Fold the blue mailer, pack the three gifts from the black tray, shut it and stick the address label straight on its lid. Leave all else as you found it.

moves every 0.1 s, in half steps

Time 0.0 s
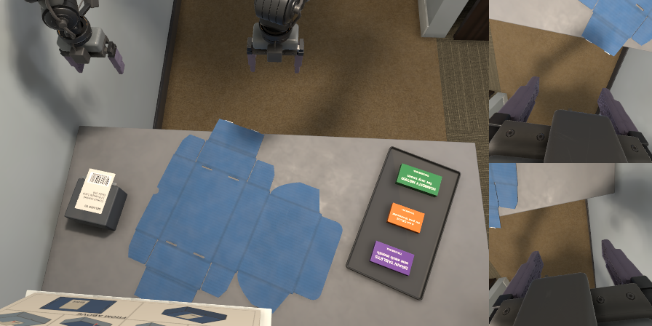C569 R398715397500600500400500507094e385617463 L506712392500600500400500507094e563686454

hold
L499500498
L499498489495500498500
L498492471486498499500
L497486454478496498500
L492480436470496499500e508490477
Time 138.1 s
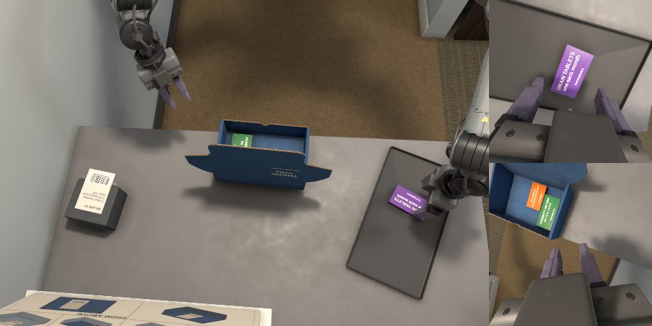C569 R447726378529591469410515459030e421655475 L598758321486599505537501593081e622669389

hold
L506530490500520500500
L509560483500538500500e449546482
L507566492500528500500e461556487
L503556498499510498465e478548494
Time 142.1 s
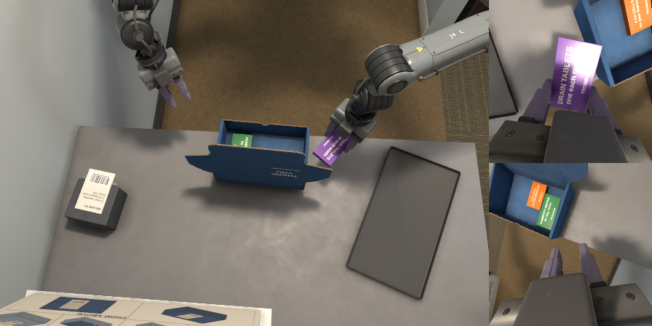C569 R447726379529591470410515459030e421655475 L547749359481598494427490567055e624670390

L401502516505448504500
L401502516504448503500
L405508514503450501500e402500484
L415530513503458496500e396508489
L432556510500466491500e397522495
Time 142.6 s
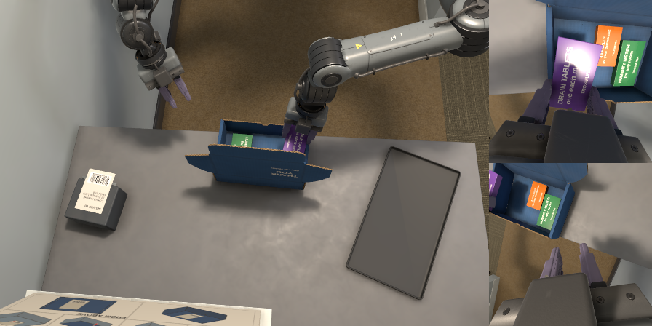C569 R447726378529591470410515459030e421655475 L520751363484598489404488525055e598671385

L463580507498480485500e411530501
L489590504497494481500
L500574500
L502550499498500497500
L501530497
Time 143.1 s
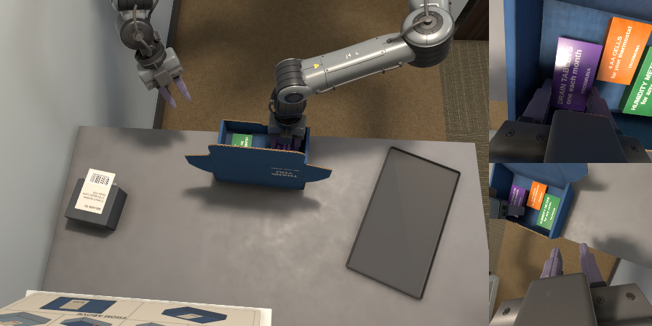C569 R447726379529591470410515459030e421655475 L513772364498599486401500513055e583680386

L500516500500500500512
L500508500
L502504499
hold
L500500500
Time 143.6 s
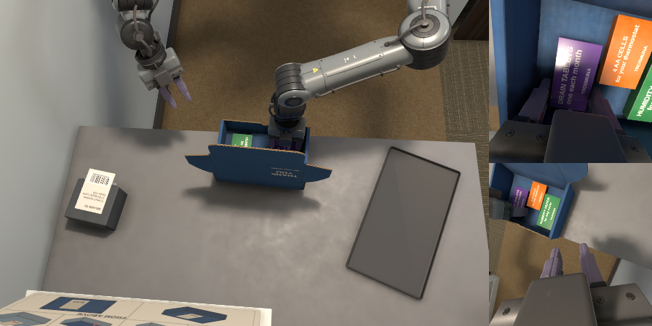C569 R447726378529591470410515459030e421655475 L513775364498599486401500513067e582682386

hold
hold
hold
hold
L500470500
L498438501499500503500
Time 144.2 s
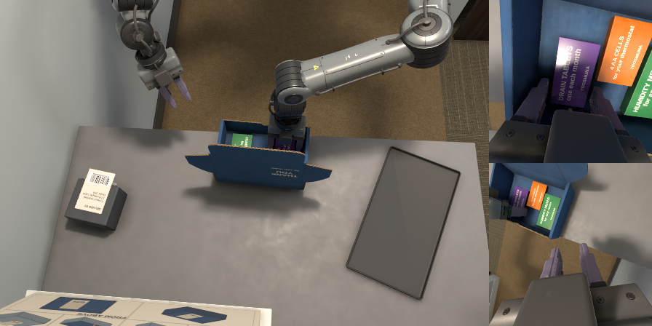C569 R447726379529591470410515459030e421655475 L513770364498599486401499513067e583681386

L499416498501500511500
L509406495503502517495e562458496
L524406486498516522500e589456499
L538416477494532526486
L552434466489548526500
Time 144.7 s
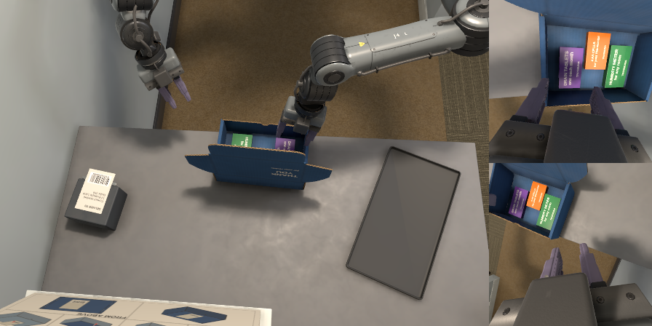C569 R447726378529591470410515459030e421655475 L519746361476596486406481530063e603670385

L564448458483562528476
L571456454482570529500
L572458453480572530491
L568460453478570530500e591506541
L561462450475570530496e561498532
